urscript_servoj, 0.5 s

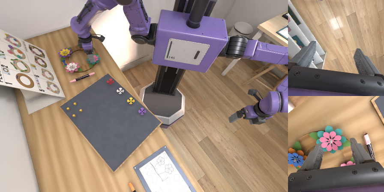R joints 155 3 -81 134 49 -51 -27, 139 -539 66, 0 0 -100, 92 39 0, 68. L joints 140 79 48 124 64 112 -169, 402 327 90, 0 1 -100, -11 99 1, 94. Torso joints 623. Base. Camera 721 -151 739, -48 -3 -88, -17 98 6
servoj([2.7112, 0.0599, -1.4089, 2.3380, 0.8581, -0.8949, -0.4632]) # right
rq_move(70) # right
servoj([2.4433, 1.3837, 0.8359, 2.1642, 1.1204, 1.9576, -2.9475]) # left
rq_move(0) # left
set_torso([0.623])
set_base([0.000, 0.000, 0.0000])

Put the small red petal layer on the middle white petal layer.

servoj([2.7033, -0.2135, -1.0741, 2.3656, 0.9285, -0.9998, -0.3526]) # right
rq_move(79) # right
servoj([2.4433, 1.3851, 0.8355, 2.1646, 1.1200, 1.9572, -2.9480]) # left
set_base([0.000, 0.000, -0.0001])
